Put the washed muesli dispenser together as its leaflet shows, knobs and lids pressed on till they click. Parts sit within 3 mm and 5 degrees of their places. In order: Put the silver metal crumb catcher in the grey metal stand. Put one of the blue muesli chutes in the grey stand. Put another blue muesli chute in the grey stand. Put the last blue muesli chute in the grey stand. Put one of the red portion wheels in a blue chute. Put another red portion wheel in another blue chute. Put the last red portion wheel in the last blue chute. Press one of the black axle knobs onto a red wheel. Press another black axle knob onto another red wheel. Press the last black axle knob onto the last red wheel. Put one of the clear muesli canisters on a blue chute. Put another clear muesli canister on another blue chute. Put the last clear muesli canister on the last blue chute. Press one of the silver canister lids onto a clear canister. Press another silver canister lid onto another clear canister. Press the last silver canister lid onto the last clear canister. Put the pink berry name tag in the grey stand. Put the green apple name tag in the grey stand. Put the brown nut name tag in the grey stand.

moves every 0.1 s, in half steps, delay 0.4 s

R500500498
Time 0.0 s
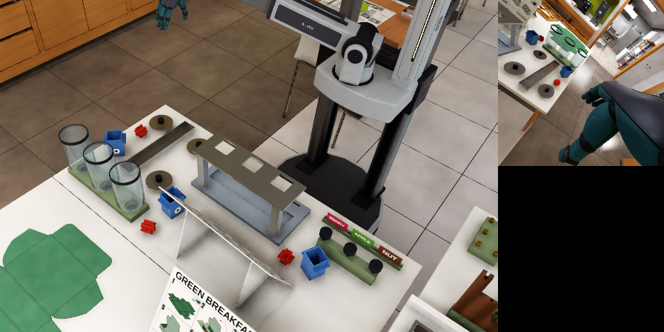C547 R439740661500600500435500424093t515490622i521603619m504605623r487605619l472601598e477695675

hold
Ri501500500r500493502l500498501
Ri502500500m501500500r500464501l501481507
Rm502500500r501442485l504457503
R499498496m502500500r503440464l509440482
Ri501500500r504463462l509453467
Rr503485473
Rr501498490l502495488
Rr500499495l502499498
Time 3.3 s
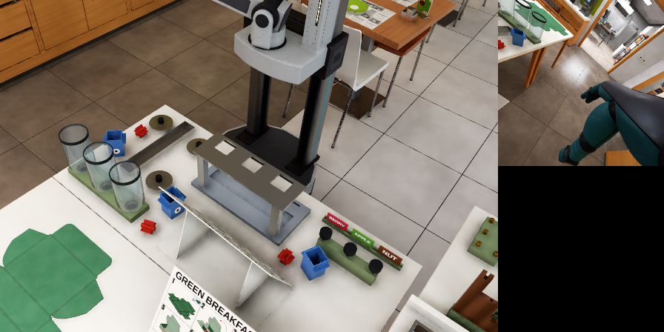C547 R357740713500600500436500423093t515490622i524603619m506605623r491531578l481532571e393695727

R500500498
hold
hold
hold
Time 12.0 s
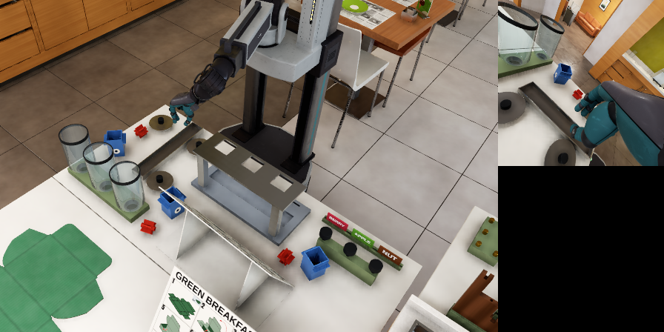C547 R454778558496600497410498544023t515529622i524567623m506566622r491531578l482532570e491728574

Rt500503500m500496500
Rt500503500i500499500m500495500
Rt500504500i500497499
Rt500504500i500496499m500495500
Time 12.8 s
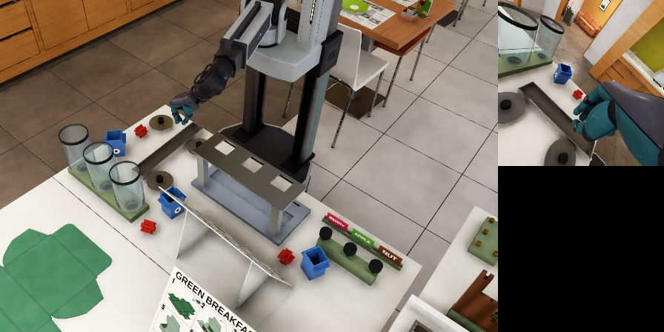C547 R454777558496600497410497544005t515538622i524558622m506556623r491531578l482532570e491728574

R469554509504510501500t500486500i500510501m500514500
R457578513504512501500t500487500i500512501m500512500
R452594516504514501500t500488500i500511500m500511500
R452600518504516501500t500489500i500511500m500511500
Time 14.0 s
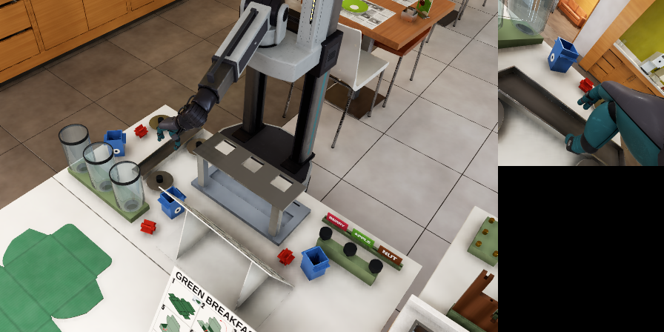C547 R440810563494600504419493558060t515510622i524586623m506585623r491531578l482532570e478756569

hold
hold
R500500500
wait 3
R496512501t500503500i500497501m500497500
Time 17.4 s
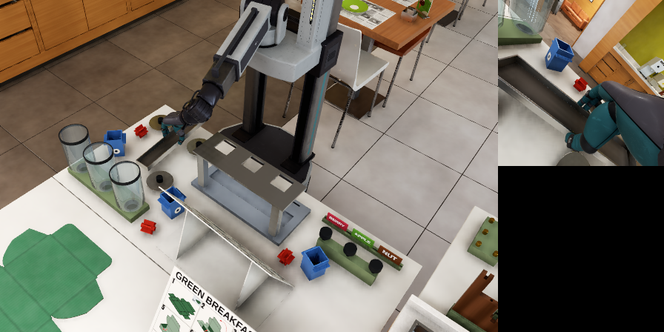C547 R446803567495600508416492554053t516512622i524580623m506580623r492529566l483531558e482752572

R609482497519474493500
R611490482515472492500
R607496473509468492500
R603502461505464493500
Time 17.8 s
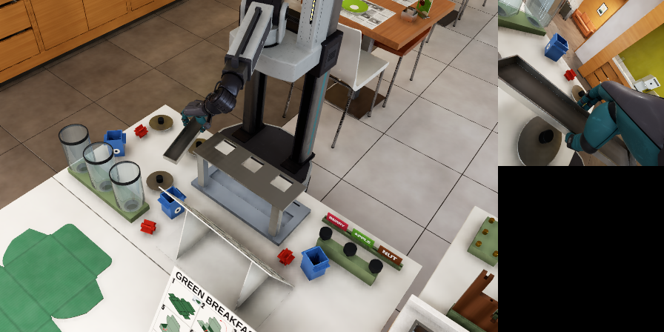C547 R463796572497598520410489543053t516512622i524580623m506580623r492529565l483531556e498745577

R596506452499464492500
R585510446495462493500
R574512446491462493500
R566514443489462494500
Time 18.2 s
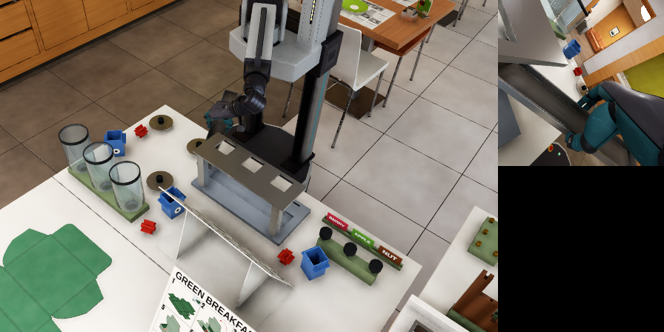C547 R489793569495595530402489518053t516512622i524580623m506580623r492529565l483531556e519744577

R556516442487464494500
R547518442485464494500t500525494m500486496r500500498
R543518440485462496500
R537518441485462496500
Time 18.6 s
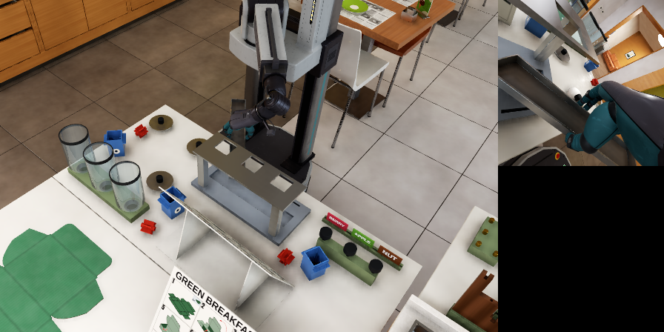C547 R507795558490597524401492491053t516512622i524580623m506580623r492529565l483531556e535744577

R533520438485462496500
R524522437485464496500
R520524434485462496500
R515524429485462496500
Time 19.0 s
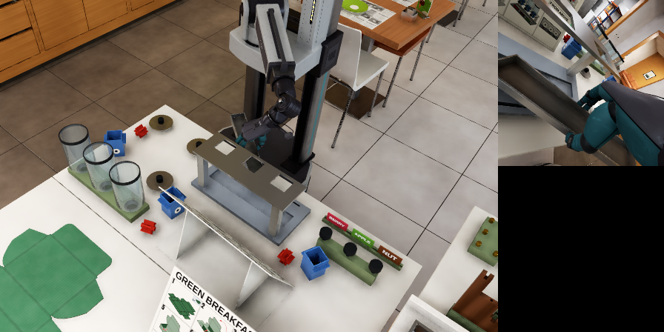C547 R516799548488598514405493469053t516512622i524580623m506580623r492529564l483531556e543746577

R508524424488462498500
R497526415492462499500
R484524411494464499500
R472516424494476499500
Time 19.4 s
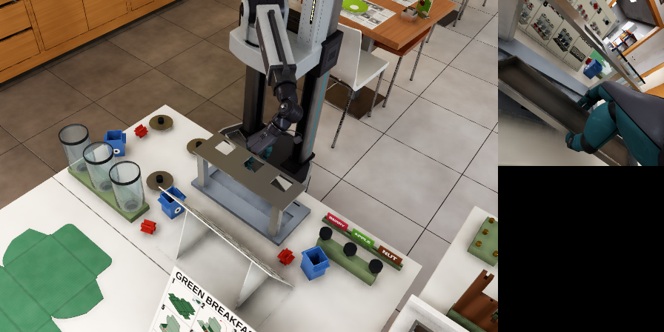C547 R523804532488599500419490443053t515512622i524580623m506580623r492529564l483531556e545750576

R467508445496488499500
R477502469
hold
hold
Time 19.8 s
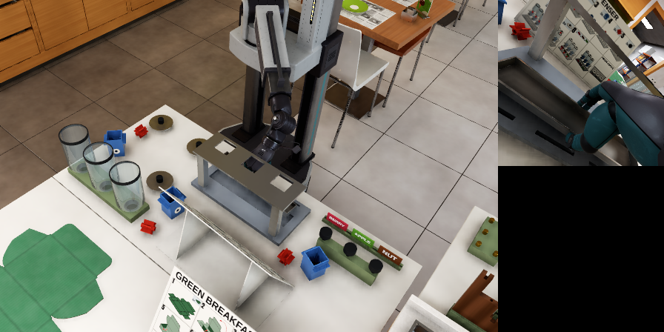C547 R522809515489599493436487425053t515512622i524580623m506580623r492529564l483531556e540756568

hold
hold
hold
R492502491500500498500
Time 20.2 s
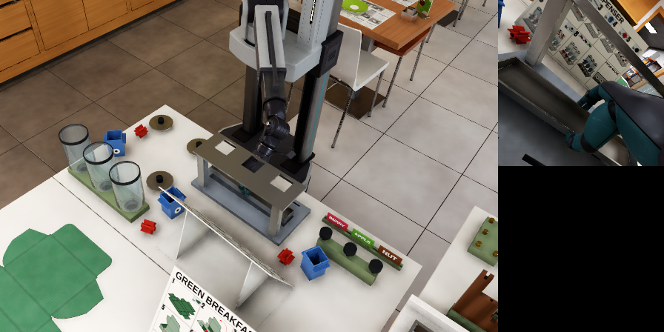C547 R518810510490599491438487423053t515512622i524580623m506580623r492529564l483531556e536757562

R490506485501500496500
R492510487501500496500
R497510494
R501504496
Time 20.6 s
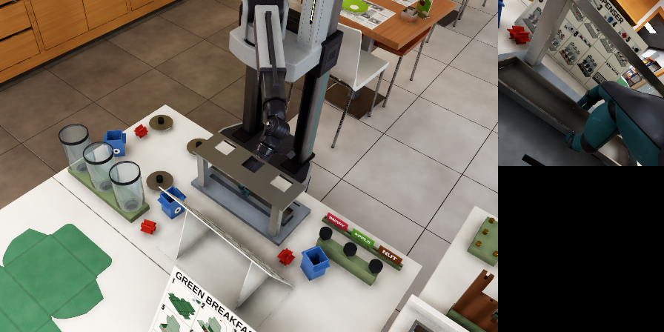C547 R518810509490599491438487423053t515512622i524580623m506580623r492529564l483531556e536757562

R503500495
R502502498500500498500
R500504502497500496500
R501502506497500496500
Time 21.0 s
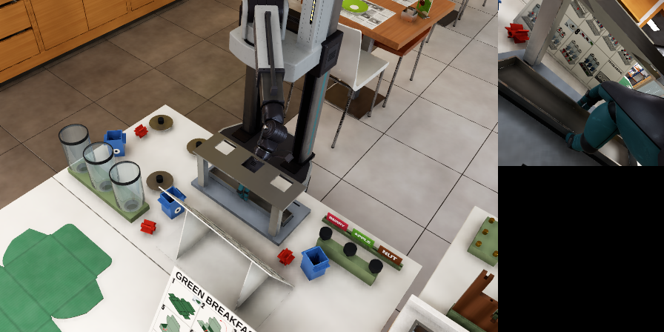C547 R517812507492599491437488423053t515512622i524580623m506580623r492529564l483531556e534759559

R504500510
R501502506505500495500
R498504498511498492500
R495504497
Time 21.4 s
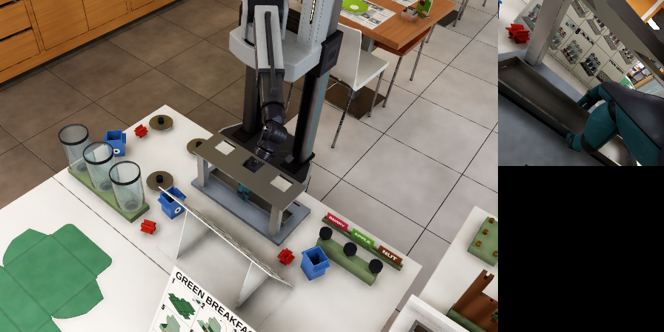C547 R518813507493599490437488423053t515512622i524580623m506580623r492529564l483531556e534760559

hold
R498498500500500498500
Rt502525495i498486499m500485497
hold
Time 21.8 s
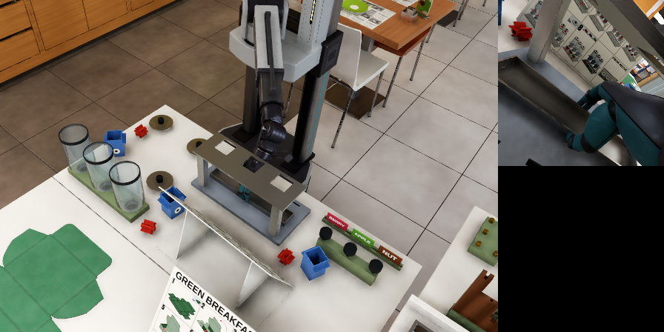C547 R518814508497600495437494422053t515513622i524580623m506580623r492529564l483531556e534759559

R498500500t502519496i499490499m500489498
Rt501507499i500497500m500496499r500500499
R498498500t500500499i501500500m500501500r499500500
Rt500499500i500501500r499500500
Rt500499500m500501500r500500499
Rt500499500i500501500r501500500
R498498500t500497500i500503500m500503500l500500501
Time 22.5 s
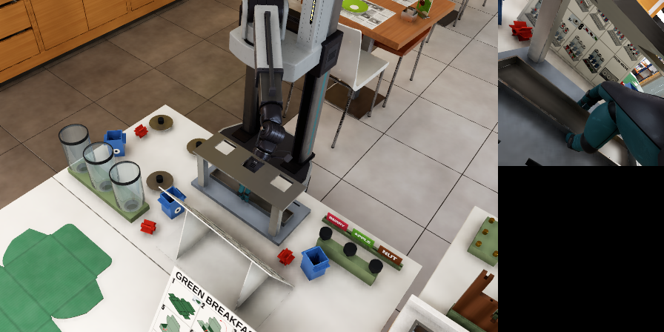C547 R518814508498600495437494422053t515512622i523581623m506581623r492529564l483531556e533759559

R498496500t500494500i500507500m500507500r500500503l500499504
R498492500t500493500i500508500m500508500r499501506l500499507
R498484500496500503500t500496500l500500505
R498476500493500505500i500502500r499503506l500501508
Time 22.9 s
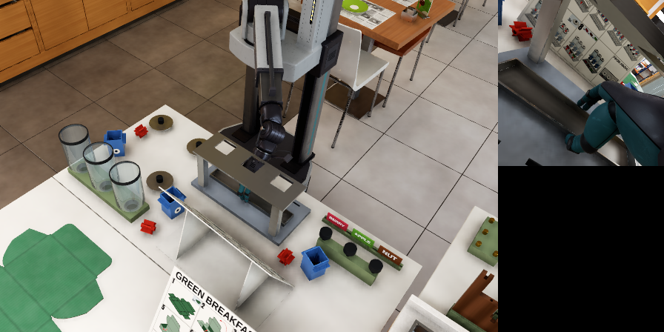C547 R518814508498600494437494422057t515510622i523582623m506583623r492529564l483531556e533759559

R498482502r499502505
R500494500498500502500r499502504l500501505
Rr500500502
Rr500500502l500501502
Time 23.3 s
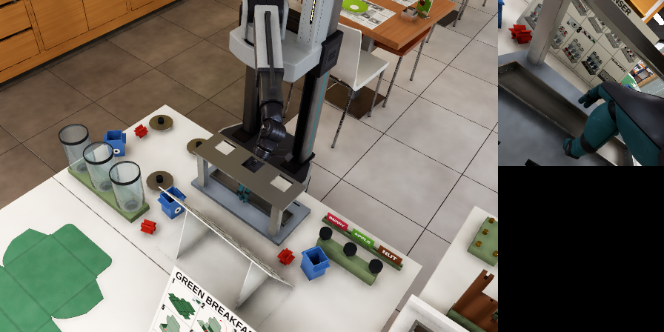C547 R518812508496600492437491422072t515504622i523591623m506591623r492529571l483531562e533758559

Rl500501502
Rr500500501l500501502
R496500501
R494500501
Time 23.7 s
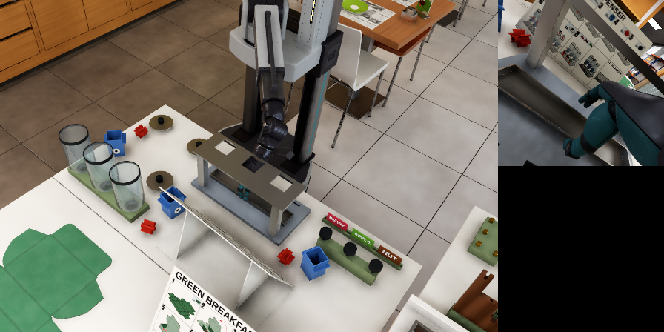C547 R518810508494599491438489423073t515504622i523591623m506591623r491531577l482532568e534757561

Rl500500501
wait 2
R513498516
R530496536
R550488557502502502500
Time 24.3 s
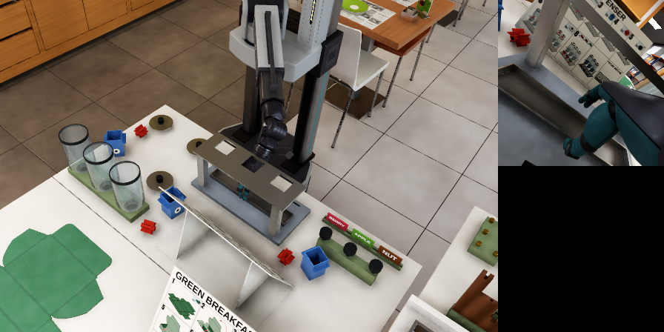C547 R518810508494599491438489423073t515504622i523591623m506591623r491531578l482532570e534757561

R561476567504506501500
R565454567507508503500
R560434561507508503500
R549416551507508503500
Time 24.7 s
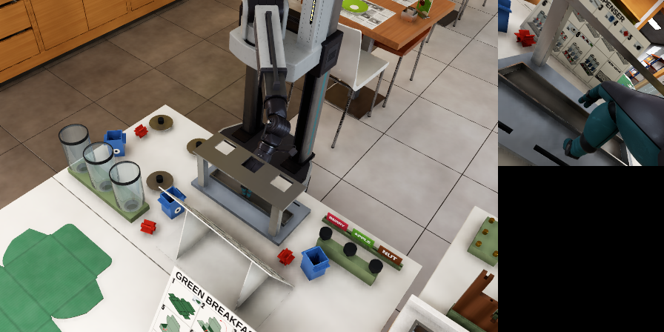C547 R523810513494599491438489423073t515504622i523591623m506591623r491531578l482532570e537757564

R531402542509508503500
R506394525508508501500
R483390511508506501500
R455398495506506499500
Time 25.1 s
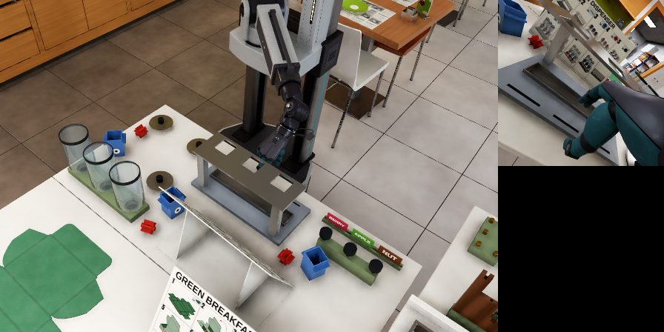C547 R536799527491599494434490426073t515504622i523591623m506591623r491531578l482532570e549749575

R434410480
R416424467504502497500
R406440458502502498500
R401458451500502498500
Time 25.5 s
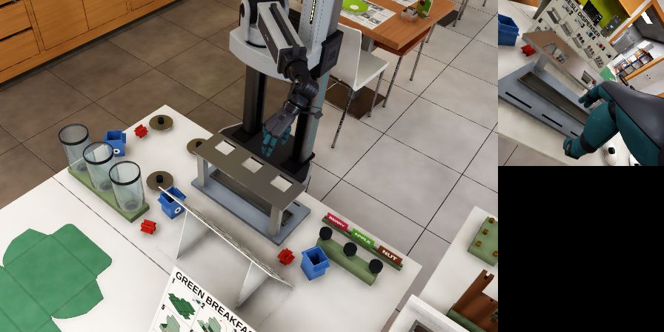C547 R537780532490599499430492429073t515504622i523591623m506591623r491531578l482532570e552731579

R399472449500500498500
R394484446499500496500
R394494446
R394504444500502498500
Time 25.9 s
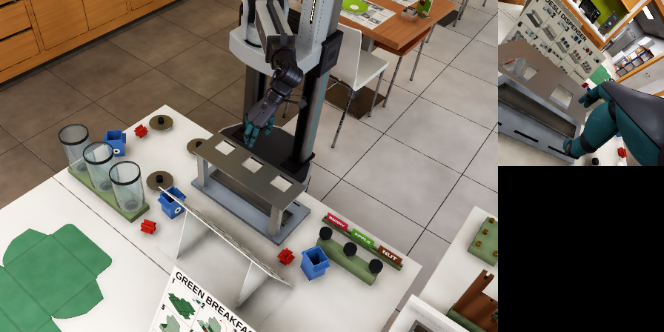C547 R519763525492600501429495430073t515504622i523591623m506591623r491531578l482532570e540717572

R396514446500500498500
R396524446497500496500
R399532449
R399540451498500498500
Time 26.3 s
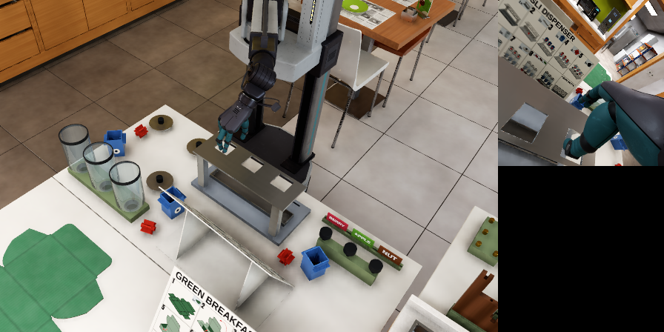C547 R498760513495600502428498430073t515504622i523591623m506591623r491531578l482532570e522713561

R401548453498500498500
R406558456
R411568462496500499500
R422580470495500497500
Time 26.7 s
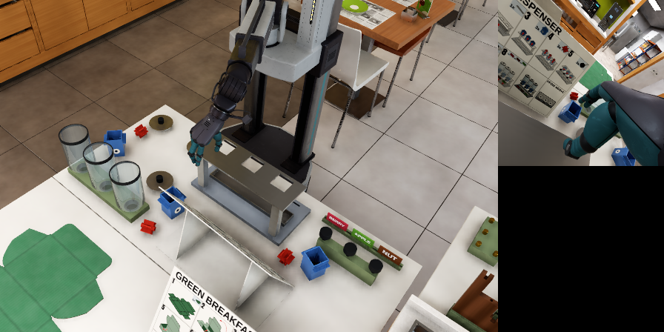C547 R477765502497600502428499430073t515504622i523591623m506591623r491531578l482532570e503716549

R434588478
R457582487
R477568494
R492540499
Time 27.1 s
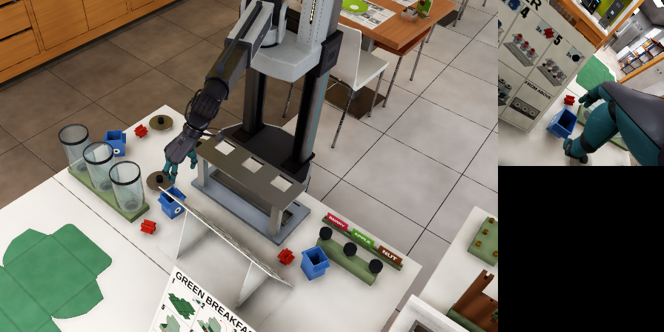C547 R459778494499600501428500430073t515504622i523591623m506591623r491531578l482532570e486726540

hold
hold
hold
hold
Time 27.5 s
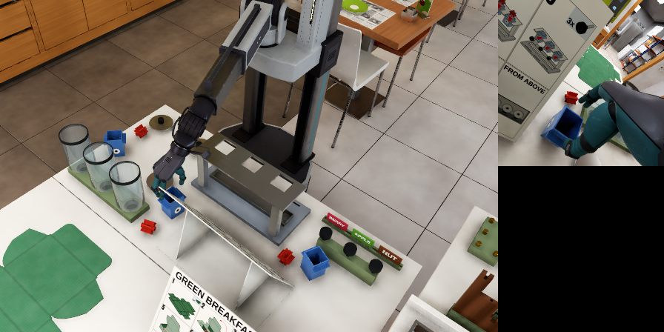C547 R451794491500600500428500430073t515504622i523591623m506591623r491531578l482532570e477740536

hold
R498514500500502498500t500504500i500497501m500497500
R498528500t500505500i500495501m500496500
R498536500m500496500
R498532500t500503500m500495500
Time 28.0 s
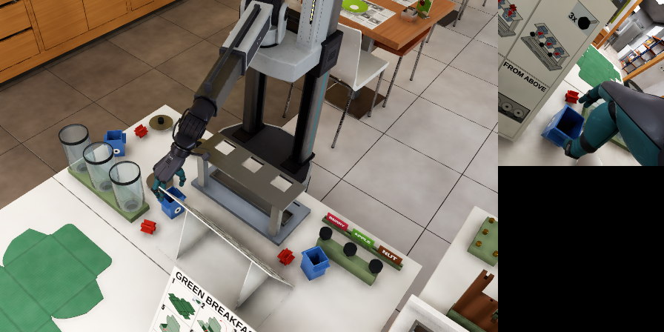C547 R451794491500600500428499430073t515504622i523591623m506591623r491531578l482532570e477742536

R498520500m500495500
Rt500502500m500495500
Rt500503499i500504499m500495499
Rt500503499m500494499
